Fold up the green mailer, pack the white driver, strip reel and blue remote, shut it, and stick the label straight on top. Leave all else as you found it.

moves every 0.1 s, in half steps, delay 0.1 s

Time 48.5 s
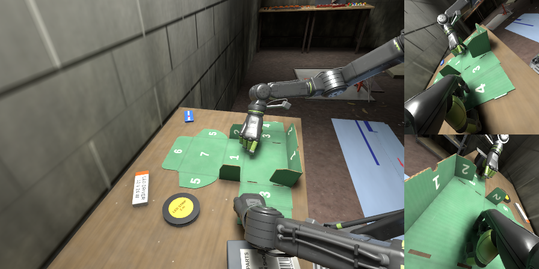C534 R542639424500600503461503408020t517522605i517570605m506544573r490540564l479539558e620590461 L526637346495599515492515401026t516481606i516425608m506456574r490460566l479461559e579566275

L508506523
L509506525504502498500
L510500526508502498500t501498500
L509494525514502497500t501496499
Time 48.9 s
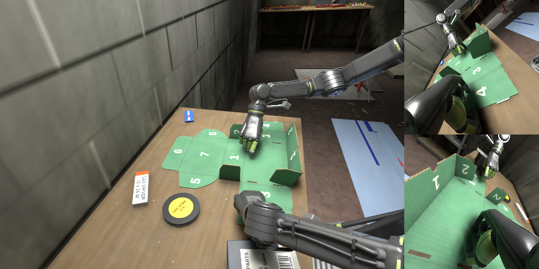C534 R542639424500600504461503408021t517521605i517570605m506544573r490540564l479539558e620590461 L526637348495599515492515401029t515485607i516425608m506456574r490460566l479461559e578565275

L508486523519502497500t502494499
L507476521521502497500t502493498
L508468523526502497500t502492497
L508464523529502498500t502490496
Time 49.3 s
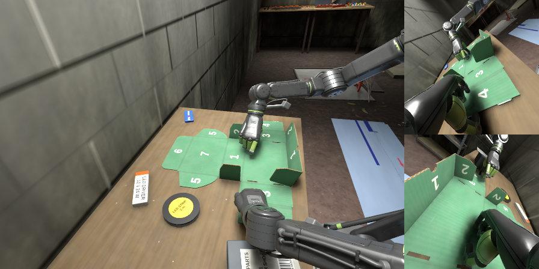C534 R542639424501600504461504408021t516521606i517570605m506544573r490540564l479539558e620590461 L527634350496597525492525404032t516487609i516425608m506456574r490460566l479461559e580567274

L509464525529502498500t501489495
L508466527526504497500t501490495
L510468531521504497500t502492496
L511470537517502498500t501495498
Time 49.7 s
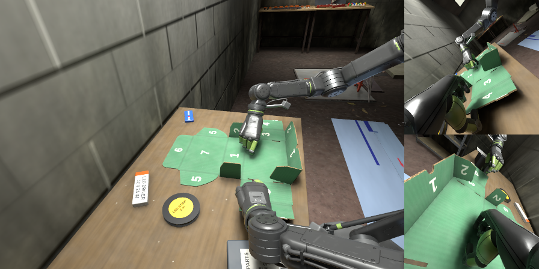C534 R542639425500600504461504408022t516520606i517570605m506544573r490540564l479539558e620590461 L527626352497590543491543410025t517480605i516425608m506456574r490460566l479461559e582569273

L510478531512502498500
L505488518t501502501
L499500494497500499500t500503502e497488495
L492512465484498500500t499504502e496476489
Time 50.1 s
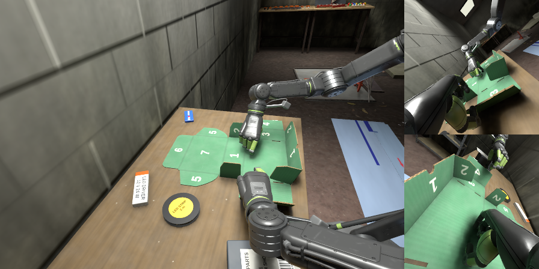C534 R542639425500600503461503408021t516521605i517570605m506544573r490540564l479539558e620590461 L529620357499586550491550414020t517475603i516425608m506456574r490460566l479461559e583570273

L488524452478498501500t499504502e498482492
L490536460478500501500t499504502
L495540478482500501500
L498536492489500501500
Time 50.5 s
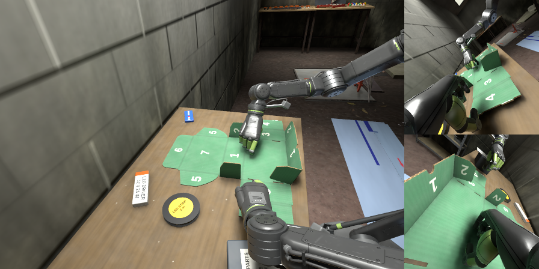C534 R542639425500600504461503408022t516521606i517570605m506544573r490540564l479539558e620589461 L527626348498592538491538408025t517480606i516425608m506456574r490460566l479461559e582567272

L500526500494500501500
L498514501496500500500
L499506503
hold
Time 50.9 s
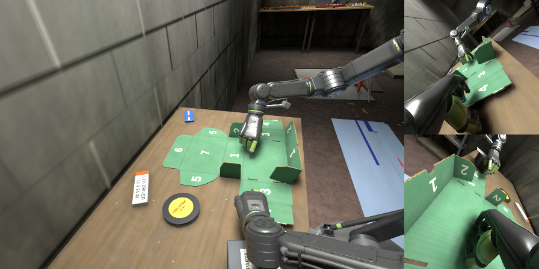C534 R542639425500600503461503408022t516521606i517570605m506544573r490540564l479539558e620590461 L526632347498595532491532406026t516482606i516425608m506456574r490460566l479461559e581568273

hold
L500498500
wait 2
L517508511500498500500
L532516521
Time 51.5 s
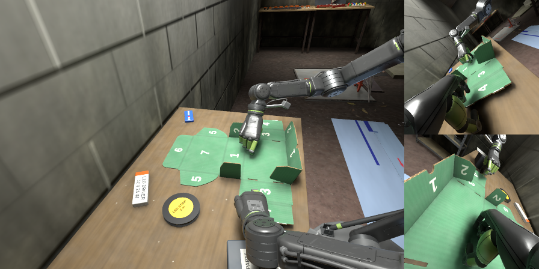C534 R542639425500600503461503408022t516521606i517570605m506544573r490540564l479539558e620590461 L527633347497595532491532406026t516482606i516425608m506456574r490460566l479461559e581568273

L526516527500498500500
L513510527
L507504530503500501500
L507498530509500500500
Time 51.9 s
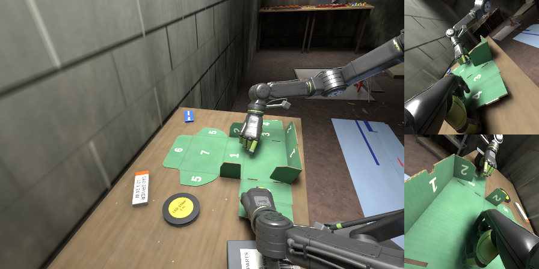C534 R542639425500600504461503408022t516521606i517570605m506544573r490540564l479539558e620589461 L531635352497595532493532406026t516482607i516425608m506456574r490460566l479461559e583570273

L506488524515502499500
L504476516521502497500
L502466512526500497500t500499500
L503460514527500499500e508506493
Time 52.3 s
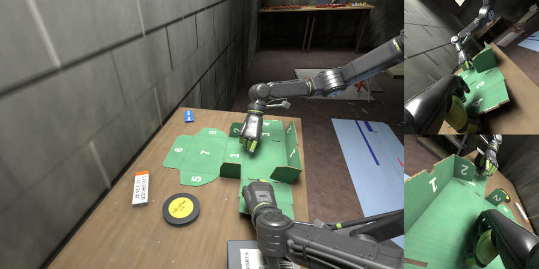C534 R542639425500600504461503408022t516521606i517570605m506544573r490540564l479539558e620590461 L533631357498590544492544410026t516482607i516425608m506456574r490460566l479461559e584572274

L504456516518502499500
L504454516509502500500
L504446523507500501500
L506440531507500501500t500499499
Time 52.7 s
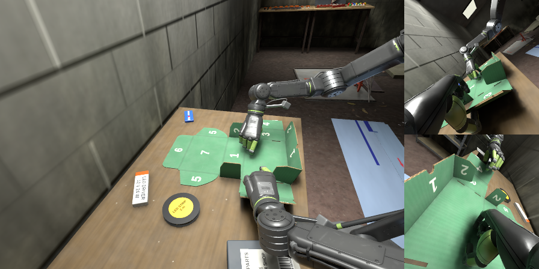C534 R542639425500600503461503408022t516521606i517570605m506544573r490540564l479539558e620590461 L534622361499584554492554416026t516482607i516425608m506456574r490460566l479461559e585572272

L508440536504500500500
L509442541
L512448551e481480508
L512456560e478482514
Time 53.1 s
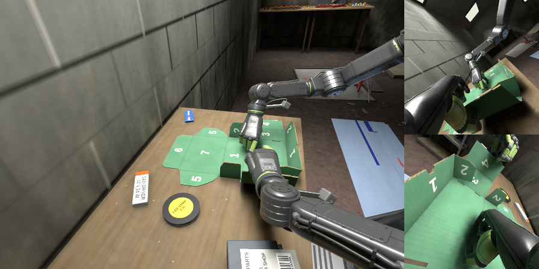C534 R542639425500600504461503408022t516521606i517570605m506544573r490540564l479539558e620590461 L536609369499582557492556418026t516481606i516425608m506456574r490460566l479461559e584569271

L514464568e473488522
L515472569497500499500e471492527
L515484569496500500500e470494532
L514494568494500501500
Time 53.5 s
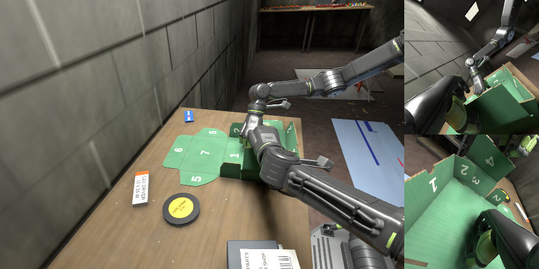C534 R542639425500600503461503408022t516521606i517570605m506544573r490540564l479539558e620590461 L539602384499583555492555417026t516481606i516425608m506456574r490460566l479461559e578566276

L515508565489500501500
L513520557485498501500
L510530547482498501500
L506526536484498500500t500501501
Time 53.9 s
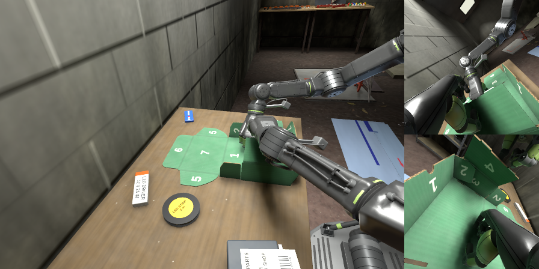C534 R542639425500600503461503408022t516521606i517570605m506544573r490540564l479539558e620590461 L542605397498588547492547412025t516481606i516425608m506456574r490460566l479461559e571563285

L499486498494500501500
L491442459503500501500e511470462
L482434425504500500500e526470440
L474452414500500500500e528478446
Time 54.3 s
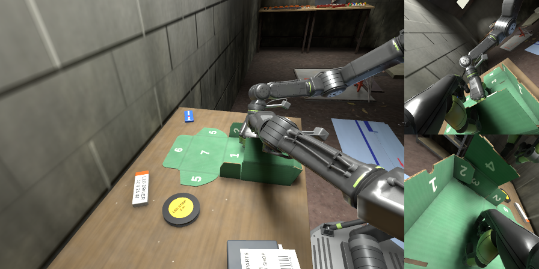C534 R542639425501600503461503408021t516521605i517570605m506544573r490540564l479539558e620590461 L542601395498590544492543410026t516482607i516425608m506456574r490460566l479461559e569558285

L443482449483502498500t501500500e495478498
L413506495469506497500e455474563
L406524520461508499500
L418540524460506501500
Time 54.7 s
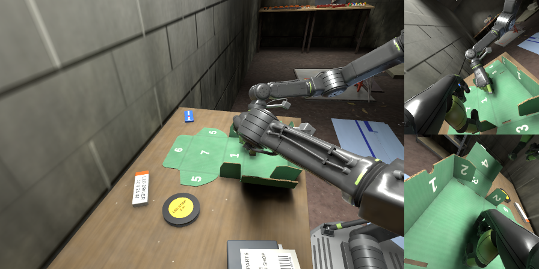C534 R542639425500600503461503408022t516520606i517570605m506544573r490540564l479539558e620590461 L527597384500595530490530405026t517482607i516425608m506456574r490460566l479461559e567553285

L441556525463506504500t499500500
L462570526469506506500
L478572523478506505500
L489568517487504505500e493518554
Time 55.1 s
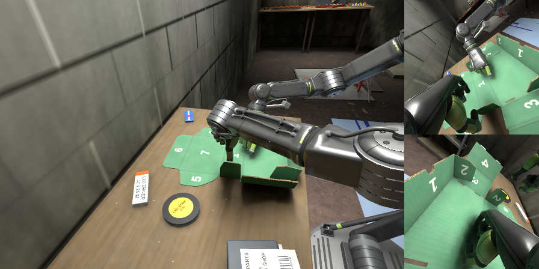C534 R542639425500600503461503408022t516521606i517570605m506544573r490540564l479539558e620590461 L515610389498600505485505401026t516482607i516425608m506456574r490460566l479461559e559552307

L495558512493502504500
L499550507
L502544504
L501538502
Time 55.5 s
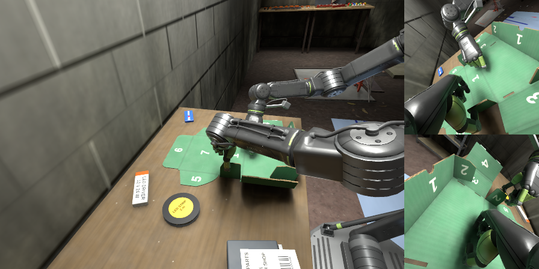C534 R542639425500600503461503408022t516521606i517570605m506544573r490540564l479539558e620590461 L514623391497600501483500401026t516482607i516425608m506456574r490460566l479461559e559557315

L502526504
L501512502
hold
L500500500
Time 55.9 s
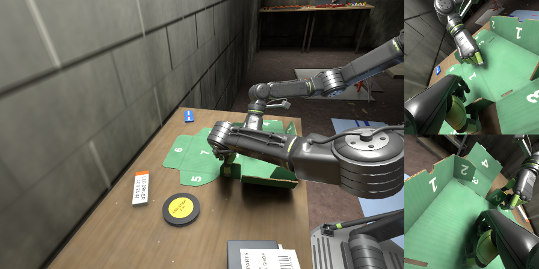C534 R542639425500600503461503408022t516521606i517570605m506544573r490540564l479539558e620590461 L515628392496600501483500401026t516482607i516425608m506456574r490460566l479461559e560560317

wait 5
L502498499
hold
hold
hold
R508512498 Lt501495500i501505500
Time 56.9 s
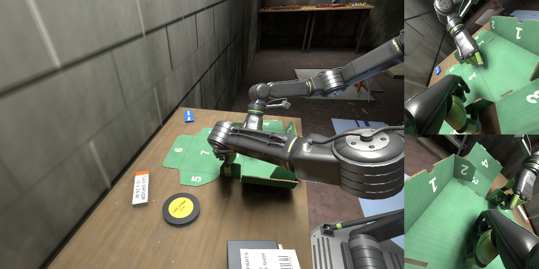C534 R542639425500600503461503408022t516521606i517570605m506544573r490540564l479539558e620590461 L515628392496600501483500401026t516482607i516425608m506456574r490460566l479461559e560560317

R508498498
R508484498 Li501505500
R511474494t500499500 L504496498i500505500
R532474483498506501500t500499500i500502501m500500502r500500502l500500501 Li500505500
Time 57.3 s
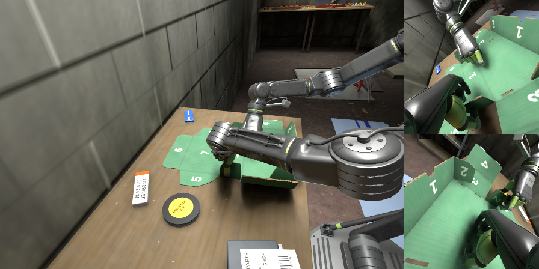C534 R543637425502600503461504408024t516520607i516574607m506544573r490540564l479539558e621590462 L514628392497600501483500401019t517477607i517430608m506456574r490460566l479461559e560560317

R555484472500510500500i500501500 L503496496t499504499i500505500
R566498466500512500500t500499500l500500501 L503498496i501505500
R560510467500512500500 L502498495i501505500
R536522478500508500500 L502498495t500502500i501505500
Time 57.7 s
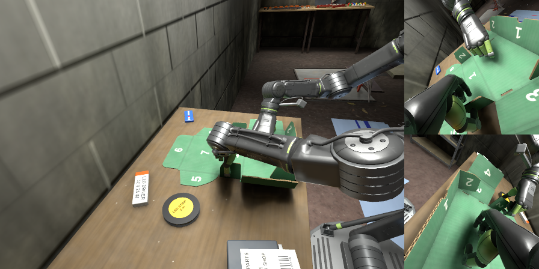C534 R552635419501600503456504410025t516519607i516575608m506544574r490540566l479539559e629594465 L514628392496600501483500401019t516479606i517435608m506456574r490460566l479461559e560560316

R511528492 L501498493i500505500
R502528499 L501500493t500501501i500505500
R503528501 L499500494i500505500
R504528503i499502502 L500498496t500501500i501505500
